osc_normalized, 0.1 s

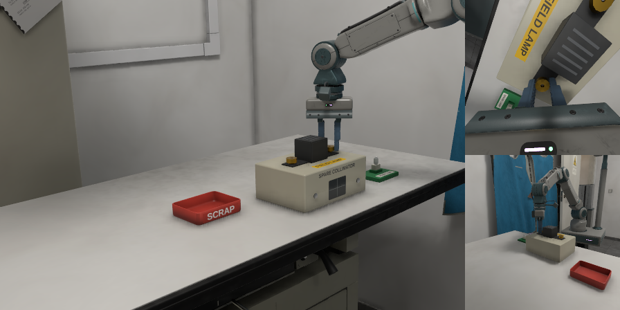R 620 -56 113, 0 -1 -100, 88 48 0, 24. Camera -75 1117 431, 64 -73 -24, -76 -65 -4

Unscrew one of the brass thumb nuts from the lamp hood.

[0.000, 0.000, 0.000, 0.000, 0.007, 0.358, 0.74]
